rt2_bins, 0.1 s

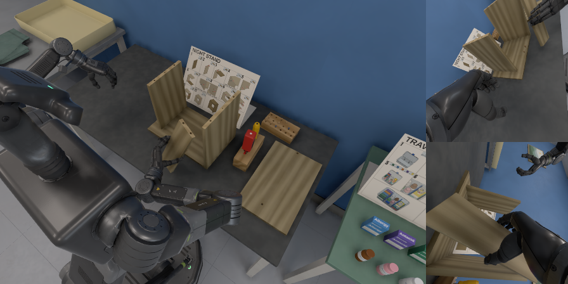R 339 72 176, 94 -15 -29, 23 94 25, 84, tips 14 -2 125, 22 96 126, 5 97 125, -12 97 122, -28 94 107. L 354 509 273, 0 0 -100, -70 72 0, 50, tips 15 -14 125, 21 -79 126, 4 -79 126, -13 -80 122, -28 -82 109. Base. Camera 12 -408 1050, 44 36 -83, 63 -77 0

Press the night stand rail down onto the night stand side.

0 136 133 131 119 120 135 72 128 128 128 128 128 128 128 128 128 128 128 128 128 128 128 128 128 128 128 128 128 122 128 128 128 128 128 128 128 128 128 128 128 128 128 128 128 128 128 128
